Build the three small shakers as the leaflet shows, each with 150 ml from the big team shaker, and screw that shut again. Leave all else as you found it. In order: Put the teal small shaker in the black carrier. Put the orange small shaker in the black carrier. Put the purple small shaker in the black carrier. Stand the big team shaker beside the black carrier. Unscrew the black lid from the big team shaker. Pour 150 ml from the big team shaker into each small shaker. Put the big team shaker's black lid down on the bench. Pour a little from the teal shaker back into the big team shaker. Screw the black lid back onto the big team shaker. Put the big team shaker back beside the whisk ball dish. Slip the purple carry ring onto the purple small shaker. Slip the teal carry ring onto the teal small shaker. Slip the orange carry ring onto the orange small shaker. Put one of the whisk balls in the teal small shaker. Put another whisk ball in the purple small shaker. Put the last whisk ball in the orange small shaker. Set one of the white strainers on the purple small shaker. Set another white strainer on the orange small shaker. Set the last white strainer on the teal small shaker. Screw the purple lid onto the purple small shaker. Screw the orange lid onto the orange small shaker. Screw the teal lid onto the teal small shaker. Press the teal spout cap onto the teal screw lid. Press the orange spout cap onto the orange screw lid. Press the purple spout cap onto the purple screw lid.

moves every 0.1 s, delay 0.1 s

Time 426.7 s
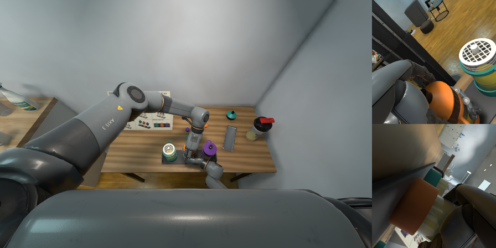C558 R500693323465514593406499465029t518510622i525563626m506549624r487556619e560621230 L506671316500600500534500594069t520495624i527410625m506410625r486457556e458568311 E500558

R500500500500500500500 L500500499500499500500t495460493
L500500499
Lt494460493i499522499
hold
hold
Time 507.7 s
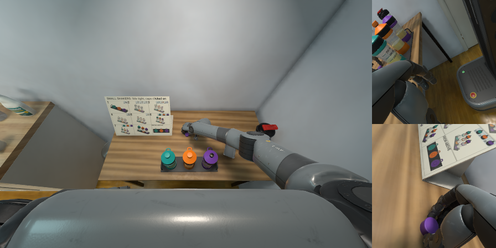C558 R501707358500600500414500551020t516526623i525565625m506560623r487541565e558601291 L410695255500600500403500475080t517502624i528405625m506405625r483404621e374565226 E500558

Rt506535486i498479493r500500497
Rm500487493
Ri498478492r500500497
hold
R502493498500499500500t508534486r500501497
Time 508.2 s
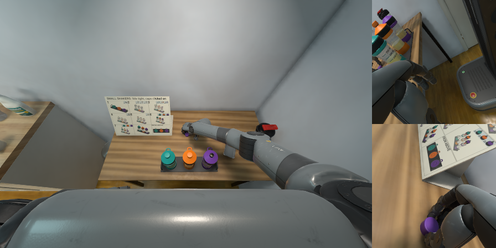C558 R501707358500600500414500551018t514527623i525565625m506559623r487541561e558601291 L410695255500600500403500475080t517502624i528405625m506405625r483404621e374565226 E500558

R505480493500497500500e535491504
R510470484500493500500t507531488i498480492m500489494r500501498
R516465473500489500500t506534486i498478491m500487494r500501498
R521464466500486500500
R522464464499485500500r500501499
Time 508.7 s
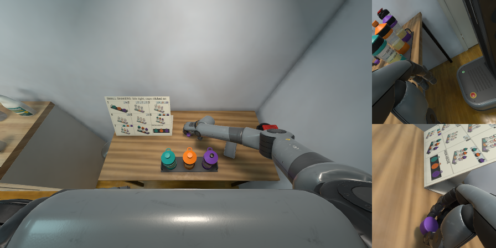C558 R506696351500600501409500542018t516527623i525565625m506559623r487542557e578596290 L410695255500600500403500475080t517502624i528405625m506405625r483404621e374565225 E500558

R521465464499485500500
R520465464499485500500
R521465464499485500500
R522465464499485500500
R522465464499485500500
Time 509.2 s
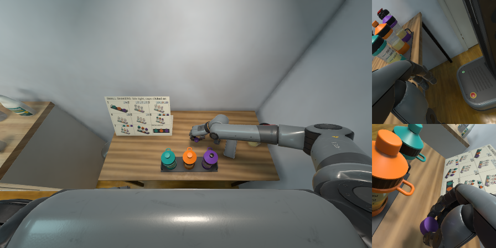C558 R517677332500600501401500516018t516527623i525565625m506559623r486543556e602580286 L410695255500600500403500475080t517502624i528405625m506405625r483404621e374565225 E500558

R522466464498484500500
R522467463498484500500
R522467463499484500500
R520473466499485500500e516470485
R516485472499488500500
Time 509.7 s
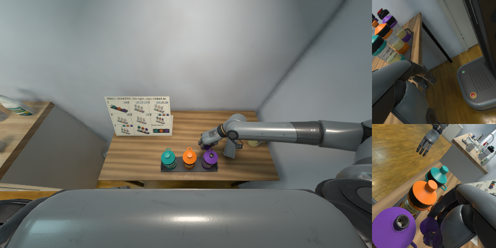C558 R529658312500600501401500487018t516527623i525565625m506559623r486543556e616562278 L410695255500600500403500475080t517502624i528405625m506405625r483404621e374565225 E500558

R511494482499492500500
R505499492
R501500499t507531488i498479492m500489494
Rt506524492i498482494m500493496
hold
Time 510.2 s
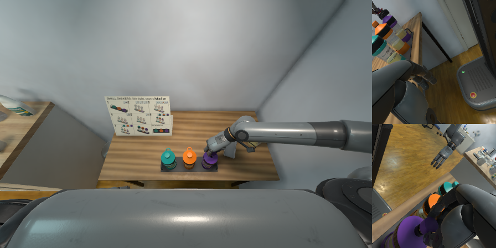C558 R534654304499600500403500475018t516527623i525565625m506559623r486543556e619556274 L409695255500600500403500475080t517502624i528405625m506405625r483404621e374565226 E500558

R499501499500500499500m500493497
R498504498
R498507498499500499500
R500508500
R500506500
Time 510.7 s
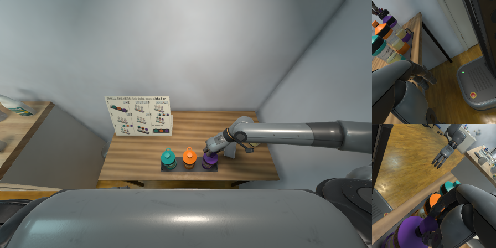C558 R534656303501600499403501475018t518527623i525566625m506558623r486543556e619557275 L409695255500600500403500475080t517502624i528405625m506405625r483404621e374565226 E500558

hold
Rt502524492
hold
hold
R500501501
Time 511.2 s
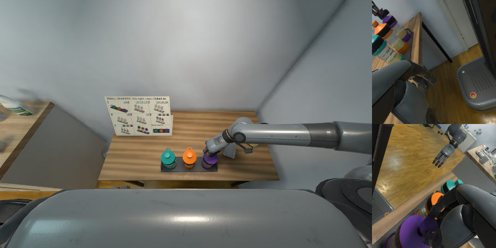C558 R534657303501600499403501475018t517527623i525565625m506558623r486543556e618558275 L410695255500600500403500475080t517502624i528405625m506405625r483404621e374565226 E500558

R501504501
R501505500
R500505500
R500506500
R500506500
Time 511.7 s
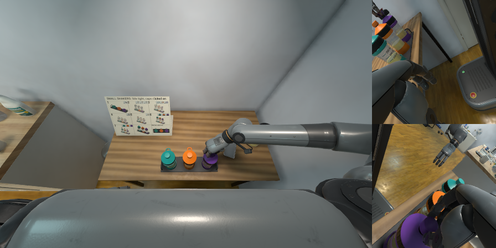C558 R534659303501600499403501475018t517527623i525565625m506559623r486543556e618559275 L410695255500600500403500475080t517502624i528405625m506405625r483404621e374565225 E500558

R500504500
R500503500
R500503500
R501504500
R501505500t504527491i498479493m500492496
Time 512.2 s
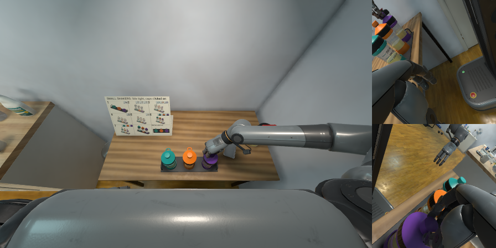C558 R534661304501600499403501475018t517527623i525565625m506559623r486543556e617561276 L410695255500600500403500475080t517502624i528405625m506405625r483404621e374565226 E500558

R501506500t505530489i498478492m500490496
R501506499t505534487i498476491m500489495
R501507499
R501500500
Rt504535486i498479493m500488494
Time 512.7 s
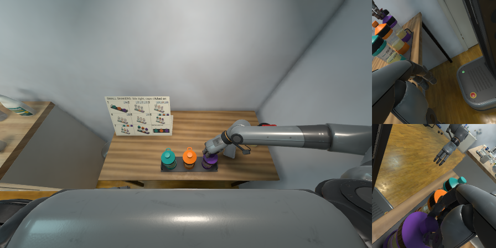C558 R534662304501600500403501475018t516527623i525565625m506558623r486543556e617561276 L410695255500600500403500475080t517502624i528405625m506405625r483404621e374565226 E500558

hold
hold
hold
hold
Rt503520494i499488496m500493496
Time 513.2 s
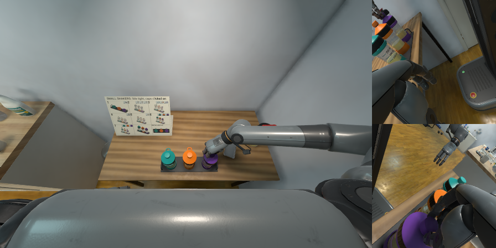C558 R534661304501600499403501475018t515527623i525565625m506558624r486543556e617561276 L410695255500600500403500475080t517502624i528405625m506405625r483404621e374565226 E500558

R501501500t500502500i500499500m500499500
Rt500499500i500501500m500501500
Rt500499500i500502500m500502500
Rt500499500i500502500m500502500
Rt500498500i500502500m500503500
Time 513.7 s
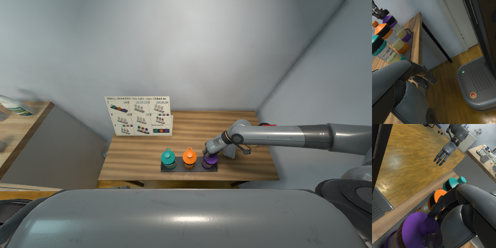C558 R534661304501600499403501475022t515525624i525567626m506560624r486543556e617561276 L410695255500600500403500475080t517502624i528405625m506405625r483404621e374565226 E500558

Rt501494499i501507499m500511500r500499503
Rt501490499i501509499m500518500r500499505
Rt501494500m500513501r500499505
Ri500503500m500506501r500499505
Rr500499505
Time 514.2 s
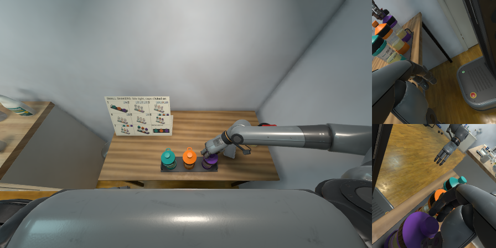C558 R534662303501600499403501475043t516516623i526576625m506576624r487542560e617561276 L410695255500600500403500475080t517502624i528405625m506405625r483404621e374565226 E500558

R500500500t500501500r500499505
hold
hold
hold
hold
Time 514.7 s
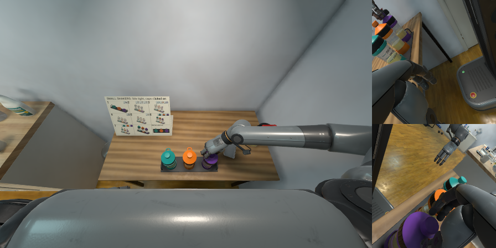C558 R534662303501600499403501475043t517517623i526576625m506577625r487540567e617561276 L410695255500600500403500475080t517502624i528405625m506405625r483404621e374565226 E500558

R500498500
R500495500
R500491500
R500487500
R500487500
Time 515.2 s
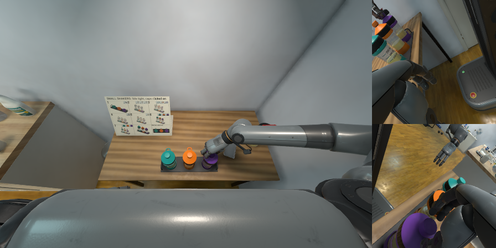C558 R534659303501600499403501475043t517517623i526576625m506577625r487540567e618560275 L410695255500600500403500475080t517502624i528405625m506405625r483404621e374565225 E500558

hold
hold
hold
R510499490500502500500
R521500479500504500500
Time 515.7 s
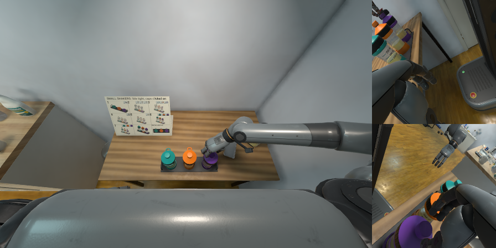C558 R534656303501600499403501475043t517517623i526576625m506577625r487540567e619558275 L410695255500600500403500475080t517502624i528405625m506405625r483404621e374565226 E500558

R530507470500506500500
R533515467501507500500
R533522466500508500500
R532526468500507500500
R532528470500507500500
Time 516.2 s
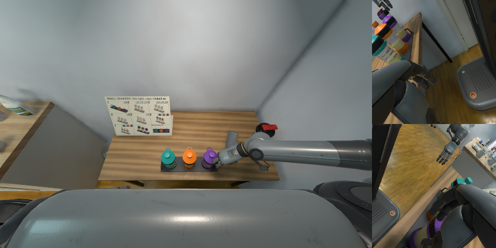C558 R549662289501600500401501487043t516517623i526576625m506577625r487540567e625551261 L409695255500600500403500475080t517502624i528405625m506405625r483404621e374565226 E500558

R531528470500507500500
R531528469500507500500
R532529468500507500500
R532529469500506500500
R531529470500506500500
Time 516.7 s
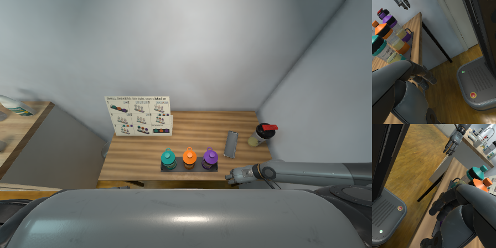C558 R566677271500600500400500500043t516517623i526576625m506577625r487540567e627552252 L410695255500600500403500475080t517502624i528405625m506405625r483404621e374565226 E500558

R530530470500506500500
R529531470500506500500
R529532470500507500500
R528532472500506500500
R522526477500505500500
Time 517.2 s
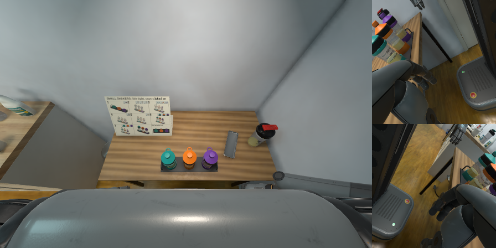C558 R582694255500600500401500513043t516517623i526576625m506577625r487540567e627562239 L410695255500600500403500475080t517502624i528405625m506405625r483404621e374565225 E500558

R516519483500504500500
R508510491
hold
hold
hold
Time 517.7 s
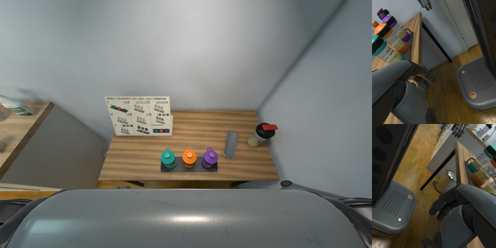C558 R589703248500600500402500519043t516517623i526576625m506577625r487540567e624569231 L409695255500600500403500475080t517502624i528405625m506405625r483404621e374565226 E500558

hold
hold
hold
hold
hold
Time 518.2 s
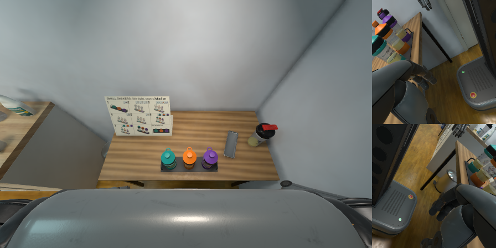C558 R589703248500600500402500518043t516517623i526576625m506577625r487540567e625569231 L409695255500600500403500475080t517502624i528405625m506405625r483404621e374565226 E500558

hold
hold
hold
hold
hold
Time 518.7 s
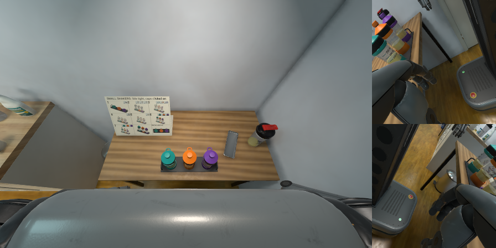C558 R589703248500600500402500518043t516517623i526576625m506577625r487540567e625569231 L410695255500600500403500475080t517502624i528405625m506405625r483404621e374565226 E500558

hold
hold
hold
hold
hold
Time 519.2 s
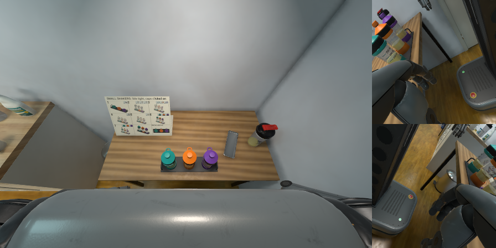C558 R589703248500600500402500518043t516517623i526576625m506577625r487540567e625569231 L410695255500600500403500475080t517502624i528405625m506405625r483404621e374565226 E500558

done
